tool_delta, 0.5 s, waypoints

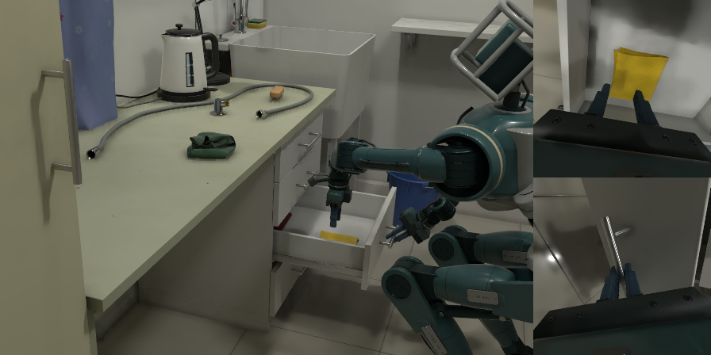R 454 980 1909, -70 67 26, -63 -75 22, 12. L 253 896 1866, 0 100 4, 33 -3 94, 42. Base. Camera 1299, 1 37 93, 100 -3 0

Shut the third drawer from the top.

R500498500501500500489 L473447416504499500500 B500500500
